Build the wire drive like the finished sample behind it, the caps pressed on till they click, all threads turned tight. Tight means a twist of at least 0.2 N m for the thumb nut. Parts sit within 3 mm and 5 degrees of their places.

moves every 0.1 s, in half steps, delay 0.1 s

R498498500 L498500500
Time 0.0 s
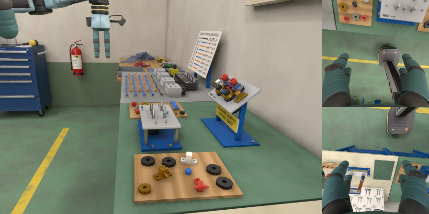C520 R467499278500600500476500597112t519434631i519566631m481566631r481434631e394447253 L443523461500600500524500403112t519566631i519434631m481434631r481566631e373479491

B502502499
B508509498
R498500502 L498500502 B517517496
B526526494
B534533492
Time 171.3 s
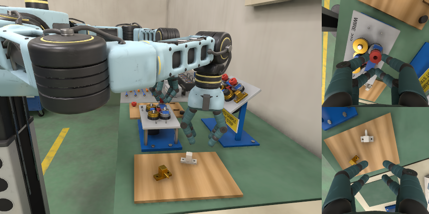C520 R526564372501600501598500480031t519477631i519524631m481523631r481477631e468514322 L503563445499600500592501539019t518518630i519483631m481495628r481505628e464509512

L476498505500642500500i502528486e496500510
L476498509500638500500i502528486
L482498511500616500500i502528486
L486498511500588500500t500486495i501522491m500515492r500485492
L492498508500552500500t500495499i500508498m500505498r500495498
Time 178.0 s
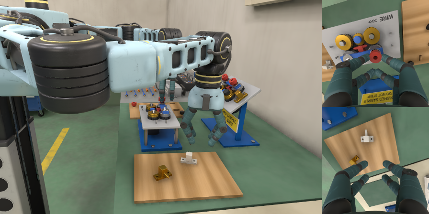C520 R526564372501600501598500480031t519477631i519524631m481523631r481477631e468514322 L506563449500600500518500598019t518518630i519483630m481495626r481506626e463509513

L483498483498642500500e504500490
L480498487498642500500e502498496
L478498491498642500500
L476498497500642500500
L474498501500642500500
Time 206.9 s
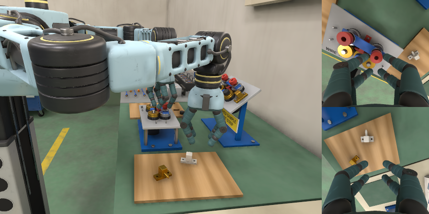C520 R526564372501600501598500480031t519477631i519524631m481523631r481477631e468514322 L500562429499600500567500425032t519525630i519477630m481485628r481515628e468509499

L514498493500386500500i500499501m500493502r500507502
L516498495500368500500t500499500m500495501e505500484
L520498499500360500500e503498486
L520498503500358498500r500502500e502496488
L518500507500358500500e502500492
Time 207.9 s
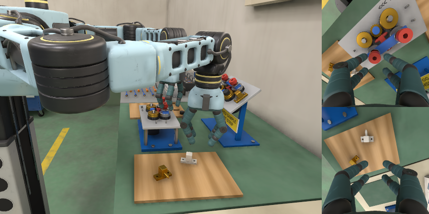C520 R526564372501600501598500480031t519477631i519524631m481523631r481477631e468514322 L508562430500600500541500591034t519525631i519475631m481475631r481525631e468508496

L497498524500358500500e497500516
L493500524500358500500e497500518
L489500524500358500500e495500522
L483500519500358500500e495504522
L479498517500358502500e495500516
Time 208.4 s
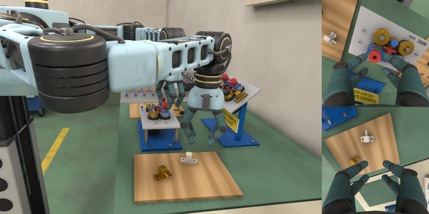C520 R526564372501600501598500480031t519477631i519524631m481523631r481477631e468514322 L507562435500600500438500578034t519525631i519475631m481475631r481525631e467508501

L478498511500358502500
L476498507500360500500
L476498503500358500500
L476498499500358500500e500502506
L476500493500358500500e498496502
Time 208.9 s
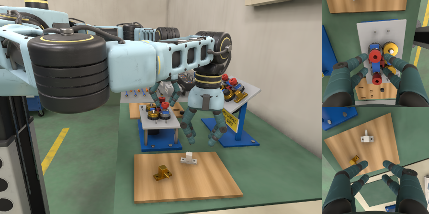C520 R526564372501600501598500480031t519477631i519524631m481523631r481477631e468514322 L503562437500600500402500482034t519525631i519475631m481475631r481525631e466508504

L478500489500358500500t500496500i500503499m500503500r500496500e502498494
L481500485500358500500t500495499i500509498m500507499r500493499e502498490
L487498483500362500500t500497500i500503500m500503500r500497500e502502490
L491498486500384500500t500494499i500510498m500509498r500491498e502496488
L494498488500412500500t500488496i500518494m500517494r500483494
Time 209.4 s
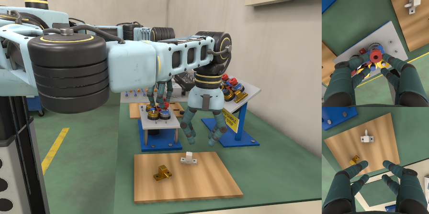C520 R526564372501600501598500480031t519477631i519524631m481523631r481477631e468514322 L499562433500600500476500403024t519521631i519481631m481480630r481520630e467508503

L496500494500448500500t500481493i500527487m500527488r500473488
Lm500521490r500479490
Lt500481493i500527487m500514493r500486493
hold
hold
L498498506500522500500
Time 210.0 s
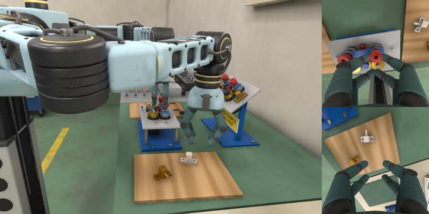C520 R526564372501600501598500480031t519477631i519524631m481523631r481477631e468514322 L499562432500600500499500400019t519518630i519484630m481495626r481506626e467508502

L500498510498550500500
L501498516498588500500
L505498520500616500500
L509498520500634500500e498502510
L513498519500640500500e498500506
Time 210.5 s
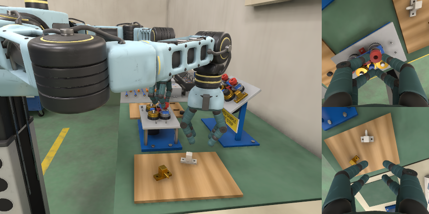C520 R526564372501600501598500480031t519477631i519524631m481523631r481477631e468514322 L499562434500600500456500410019t519518630i519483630m481495626r481506626e467509504

L515500515498642500500e500498502
L518500511498642500500e502500498
L518498505500642498500e502500492
L518498501500642498500e502500488
L518498495500642498500e505500482
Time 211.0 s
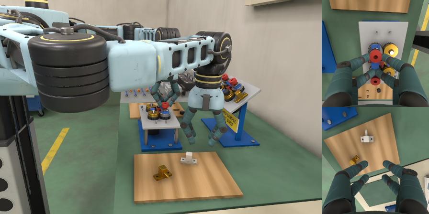C520 R526564372501600501598500480031t519477631i519524631m481523631r481477631e468514322 L504562437500600500400500507019t519518630i519483630m481495626r481506626e467508504

L516500493500642500500e505502480
L512500488500642500500e505498476
L509498484500644500500
L505498482500644500500
L499498480500644500500
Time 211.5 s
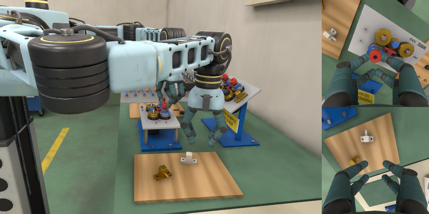C520 R526564372501600501598500480031t519477631i519524631m481523631r481477631e468514322 L508562434500600500450500586019t519517630i519482631m481495626r481506626e468508500

L495500480500642500500
L489500482500642500500e505500480
L485498483500642500500e501498486
L481498485500642498500e502498488
L476500491500642498500e500500494
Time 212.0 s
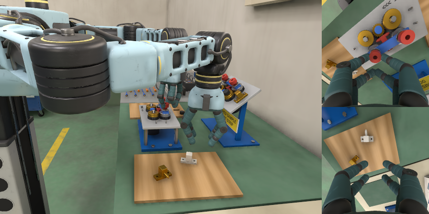C520 R526564372501600501598500480031t519477631i519524631m481523631r481477631e468514322 L508562429499600500562500579019t519517630i519482631m481495626r481506626e468509495

L474500495500644500500t500483493i500529485
L474500499500644500500
L474498503500642500500e500502508
L474498509500642500500e498498512
L475500513500638500500e497498516
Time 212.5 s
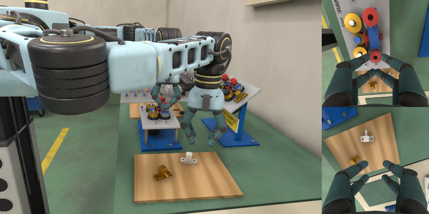C520 R526564372501600501598500480031t519477631i519524631m481523631r481477631e468514322 L503562427500600500598500481019t519518630i519483631m481495626r481506626e468509497

L481500515500616500500e497500514
L485498513500588500500t500487495i500522490m500510495r500490495e498500512
L492498512500552500500t500495499i500508498m500503499r500497499
Lt500501500i500499500m500499500r500501500
Lt500502500i500497500m500497500r500503500
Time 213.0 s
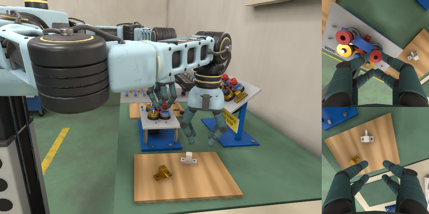C520 R526564372501600501598500480031t519477631i519524631m481523631r481477631e468514322 L500562429500600500561500421020t519519631i519483631m481494626r481506626e468508499

hold
L498500502
L498500502500496500500t500504500i500496500m500493501r500507501
L498500498500476500500t500505500i500495500m500489503r500511503
L502498496500450500500m500487504r500512504
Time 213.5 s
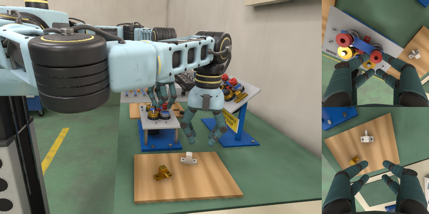C520 R526564372501600501598500480031t519477631i519524631m481523631r481477631e468514322 L500563429499600500562500421028t519523631i519479631m481489627r481511627e468509499

L508498492500414500500t500501500m500490503r500510503
L514498493500386500500m500493502r500507502e505500484
L518500495500368498500r500505501e505498482
L520500499500360498500m500497501r500503501e503498486
L520498503500358500500e502500488
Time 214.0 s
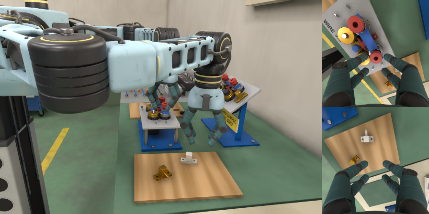C520 R526564372501600501598500480031t519477631i519524631m481523631r481477631e468514322 L503563428500600500599500485034t519525631i519475631m481477630r481524630e468509496

L518498507500358500500e500498492
L516498511500358500500e500500498
L513500517500358500500e500500502
L511500520500358500500e498500508
L507498522500358500500e500502510
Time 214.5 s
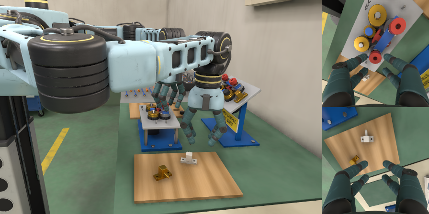C520 R526564372501600501598500480031t519477631i519524631m481523631r481477631e468514322 L507563429500600500568500574034t519525631i519475631m481475631r481525631e468508496

L503498524500358500500e497502514
L497498524500358500500e495502518
L493500524500358500500e497502520
L487500522500358500500e495500520
L483498519500358500500e495500520
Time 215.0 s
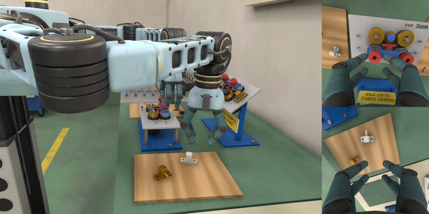C520 R526564372501600501598500480031t519477631i519524631m481523631r481477631e468514322 L508563434500600500456500590034t519525631i519475631m481475631r481525631e467508500

L481498517500358500500e497500516
L477498513500358500500e495500518
L476498507500358502500e497502514
L474500503500358502500e498502510
L476500499500358500500e498500506
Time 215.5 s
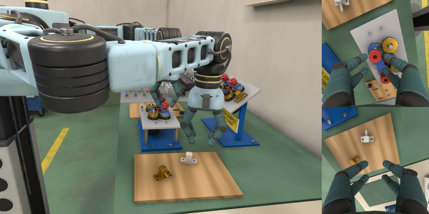C520 R526564372501600501598500480031t519477631i519524631m481523631r481477631e468514322 L504562437500600500401500514034t519525631i519475631m481475631r481525631e467508504

L476500493500360500500
L478498489500358500500t500496500i500503500m500503500r500497500
L483498485500358500500t500496499i500507499m500507498r500493498
L487498483500362500500t500497500i500503500m500503500r500497500e505500486
L491500484500384500500t500495499i500508498m500509498r500491498e505498486
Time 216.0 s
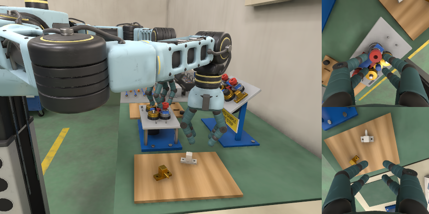C520 R526564372501600501598500480031t519477631i519524631m481523631r481477631e468514322 L500562435500600500441500419029t519522631i519478630m481478631r481522631e467509504

L494500488500412500500t500490497i500515495m500516495r500484495e503492486
L496500494500448500500t500484495i500523491m500523491r500477491e502500492
Lt500483493i500524489m500522489r500478489
Lt500482493i500525488m500515492r500484492
Lt500482493
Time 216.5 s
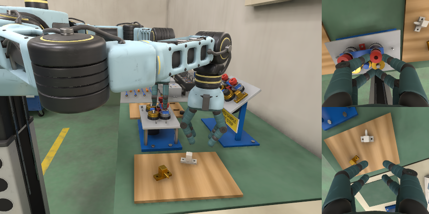C520 R526564372501600501598500480031t519477631i519524631m481523631r481477631e468514322 L499563432500600500499500400019t519519630i519483629m481494626r481506626e467508502

Li500525488
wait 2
L498498506500522500500
L498498512500550500500
L501498516500588500500
L505498520498616500500e500500512
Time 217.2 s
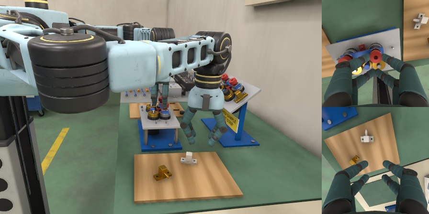C520 R526564372501600501598500480031t519477631i519524631m481523631r481477631e468514322 L499563433500600500481500402019t519518630i519483629m481494626r481505626e467509503

L509498520498634500500e496496512
L513498519498640498500e498498510
L515498515500642498500e500498500
L518498511500642500500e500502498
L518498507500642500500e502500490
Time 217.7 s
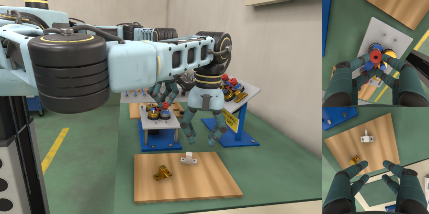C520 R526564372501600501598500480031t519477631i519524631m481523631r481477631e468514322 L502563436500600500411500455019t519518630i519483630m481494626r481505626e466508505

L518498501500642500500e505500484
L518498497500642498500e505502484
L516498493498642500500e507502480
L512498488498642500500e505502478
L509498484500642500500e507502474
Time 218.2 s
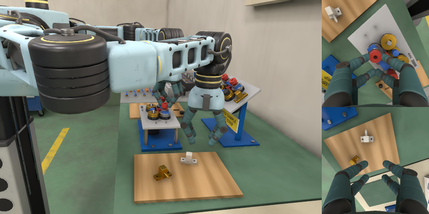C520 R526564372501600501598500480031t519477631i519524631m481523631r481477631e468514322 L507563436499600500425500566019t519517630i519482630m481494626r481505626e467508501

L505498482500642498500e505500474
L501498480500642498500e505500474
L495498480500644500500t500484494i500528487e503500478
L491498482500644500500e503500480
L485498483500644500500e503500484
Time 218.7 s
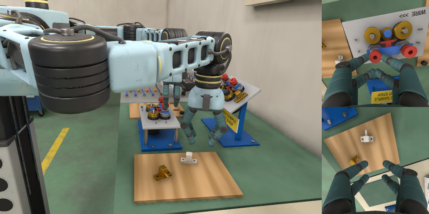C520 R526564372501600501598500480031t519477631i519524631m481523631r481477631e468514322 L508563431500600500523500597019t519517630i519482630m481494626r481505626e468508496

L481498485500642500500e502502490
L476498489500642500500e500502494
L474498495500642500500e500502498
L474498499500642500500e500500504
L474500505500642498500e500500508
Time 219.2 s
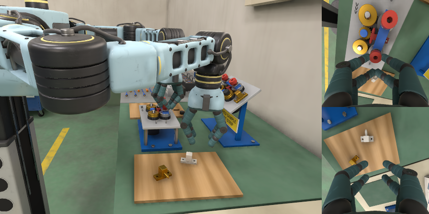C520 R526564372501600501598500480031t519477631i519524631m481523631r481477631e468514322 L505563427499600500597501525019t519518630i519483630m481494626r481505626e468509496

L474500509500642500500e497502514
L475500513500638500500e497500516
L481498515500616500500
L485498513500588500500t500486495i500520491m500510495r500490495
L492500510500552500500t500495499i500507498m500504499r500497499
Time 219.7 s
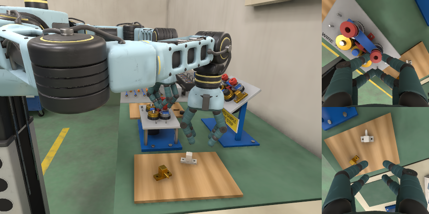C520 R526564372501600501598500480031t519477631i519524631m481523631r481477631e468514322 L500563429500600500573500432019t519518630i519483630m481494626r481505626e468509499

L496500506500524500500t500501500i500499500m500499500r500501500
Lt500502500i500497500m500498500r500503500
L498500504
hold
L498498502500496500500t500504500i500496500m500492501r500507501
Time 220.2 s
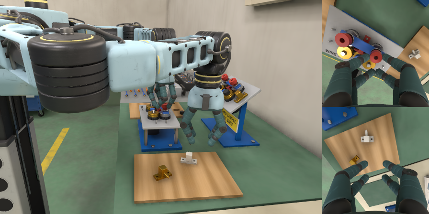C520 R526564372501600501598500480031t519477631i519524631m481523631r481477631e468514322 L500563429500600500561500421025t519521631i519481630m481492626r481508626e468509499

L498498500500478500500t500506500m500488503r500511503
L502498496500452500500i500496501m500487504r500513504
L508498492500414500500t500501500m500490503r500511503
L514500491500384500500m500493502r500507502e505498482
L518500493500366500500i500499500r500504501e503496482
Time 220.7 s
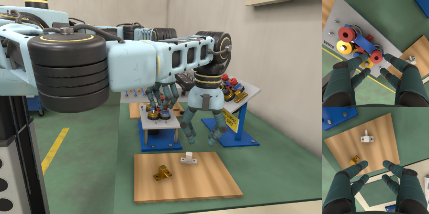C520 R526564372501600501598500480031t519477631i519524631m481523631r481477631e468514322 L501563428499600500584500446034t519526631i519476631m481479630r481521630e468509497

L520500499500360500500i500499500m500497501e503496486
L520498503500358500500r500502501e502500490
L518498507500358500500e500500494
L516498513500358500500r500501500e502502498
L513498517500358500500e500500502
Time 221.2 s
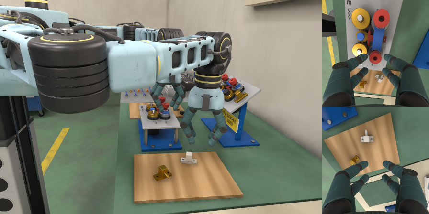C520 R526564372501600501598500480031t519477631i519524631m481523631r481477631e468514322 L505563428499600500592501538034t519525631i519475631m481475631r481525631e468508495

L511498520500358500500e500502508
L507498522500358500500e498500510
L503500524502358500500e497502514
L497500524502358500500e497500516
L493500524500358500500e497502520
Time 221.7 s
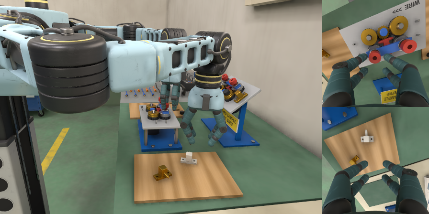C520 R526564372501600501598500480031t519477631i519524631m481523631r481477631e468514322 L508563432500600500509500600034t519525631i519475631m481475631r481525631e468508498

L487498522500358500500e495500522
L483498519500358500500e495502522
L481498517500360500500e495500518
L477500513500360500500e495502520
L476500507500358500500e495502516
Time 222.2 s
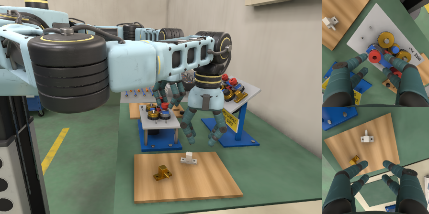C520 R526564372501600501598500480031t519477631i519524631m481523631r481477631e468514322 L506563436500600500411500545034t519525631i519475631m481475631r481525631e467508503

L474498503500358500500e498502510
L476498499500358502500e500502504
L476498493500358502500
L478500489500358500500t500496500i500503500m500503500r500497500
L483500485500358500500t500496499i500508498m500508498r500493498e504500490
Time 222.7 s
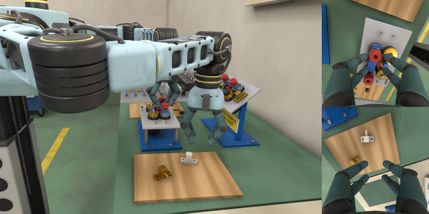C520 R526564372501600501598500480031t519477631i519524631m481523631r481477631e468514322 L501563436499600500418500442034t519525631i519475631m481475631r481525631e466509505

L487498483500362500500t500497500i500503500m500503500r500497500e502496488
L491498484500384500500t500495499i500509498m500509498r500491498e505496486
L492498488500412500500t500488497i500517494m500517494r500483494e500498490
L496500494500448500500t500482493i500527488m500527488r500473488
Lm500521489r500479490
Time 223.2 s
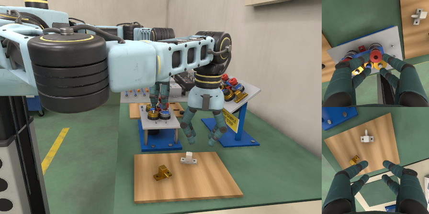C520 R526564372501600501598500480031t519477631i519524631m481523631r481477631e468514322 L499563433500600500489500401021t519520630i519482630m481485629r481515629e467508503

Lt500481493i500526488m500514493r500486494
Lt500482493r500487494
hold
hold
L498498506500520500500t500475488i500536478m500523485r500478485
L498498510500544500500t500473487i500538476m500525483r500476483
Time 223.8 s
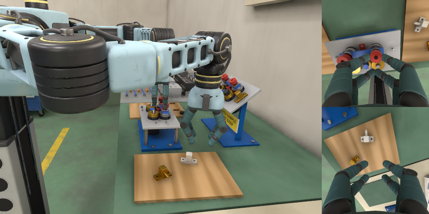C520 R526564372501600501598500480031t519477631i519524631m481523631r481477631e468514322 L499563432500600500496500400019t519518630i519484630m481495626r481505626e467508502

L501498516500578500500i500538475m500525482r500475482
L503498518500606500500
L507498520498624500500e498502512
L511498518498632500500e498498508
L513498515498634498500e500498504
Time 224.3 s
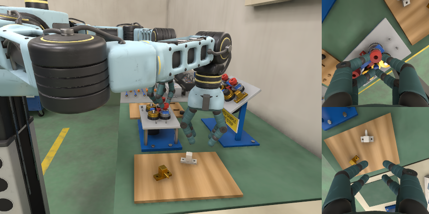C520 R526564372501600501598500480031t519477631i519524631m481523631r481477631e468514322 L500563435499600500435499424018t519518630i519484630m481495626r481505626e467509504

L516498513500634498500e500498498
L516498507500632498500e502500494
L518498503500632500500e502500490
L516498499500634500500e505500486
L516498495500634500500e505502482
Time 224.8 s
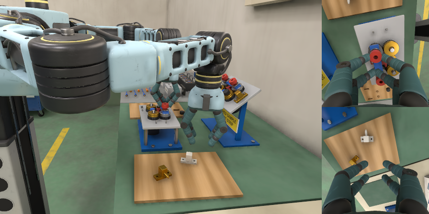C520 R526564372501600501598500480031t519477631i519524631m481523631r481477631e468514322 L505563437500600500403500525018t519518630i519483630m481495626r481505626e467508503

L512498492500634500500e505502480
L510498488500634500500e505502478
L507498486500634500500e505500478
L503498484498634500500e505502478
L499498482500634500500e505500478
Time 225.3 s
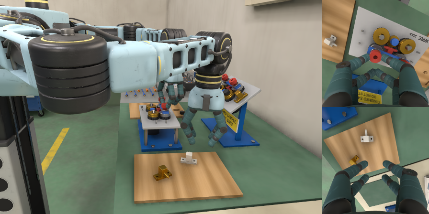C520 R526564372501600501598500480031t519477631i519524631m481523631r481477631e468514322 L508563433500600500471500596018t519517630i519483630m481495626r481505626e468509499

L495498482500634500500e503502478
L491498484500634498500e503500480
L487498485500634500500e503500484
L482498487500634500500e502500488
L480498489500634500500e500500492
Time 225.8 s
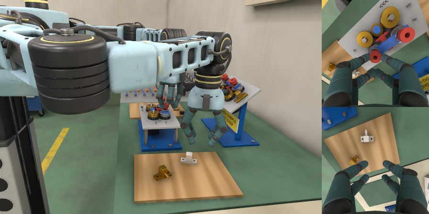C520 R526564372501600501598500480031t519477631i519524631m481523631r481477631e468514322 L507563429500600500566500575018t518517630i519483630m481495626r481505626e468509496

L476498493500634500500e500500496
L476498497500634500500i500540474
L474498503500632500500
L476498507500628500500
L480498509500608500500
